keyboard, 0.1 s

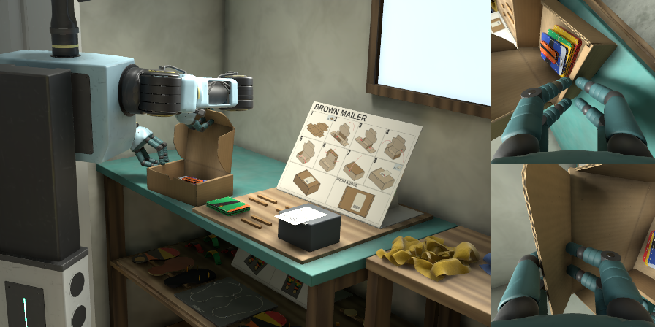R -111 494 2130, 60 49 64, -34 87 -35, 0, tips 18 -15 131, 19 -3 123, -19 -3 123, -19 -15 131. L -262 639 2163, 69 71 -17, -69 71 16, 5, tips 18 11 131, 19 -10 131, -19 -10 131, -19 10 131. Base. Camera 1561, 0 28 96, 100 -2 0

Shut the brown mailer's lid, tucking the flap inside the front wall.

R> a2 r4 s2 k2 j2 thumb 0 -7 2 index 0 -2 -2 middle 0 -1 -1 ring 0 -12 4 L> x5
